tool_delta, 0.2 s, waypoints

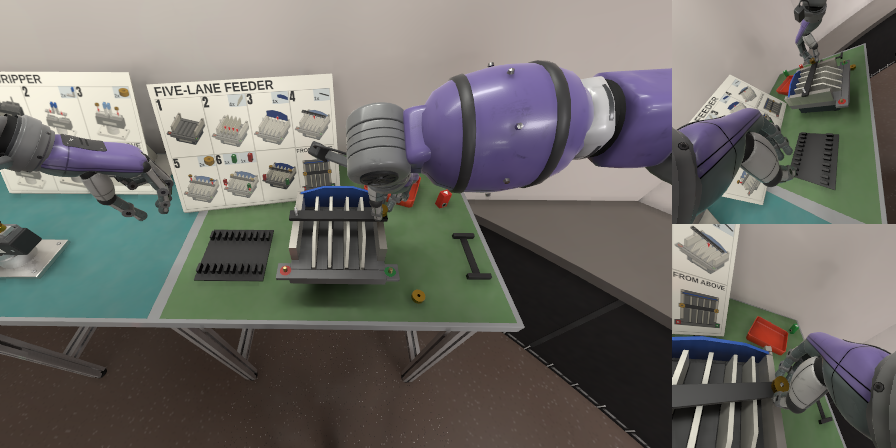R 88 355 338, 0 100 -1, 54 1 84, 17, tips 14 29 124, 24 62 126, 6 60 125, -10 44 55. L -306 306 291, 0 100 0, -77 0 -64, 16, tips 15 -32 124, 24 -62 125, 6 -62 125, -10 -41 65. Base. Head 0 50. Camera 502, 0 76 64, 100 0 0

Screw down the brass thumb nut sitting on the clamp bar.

R502499500499500556485t505518495i498490497m500492496r500500500 L500500500500500500501t500500500i500500500m500500500r500500500 B500500500
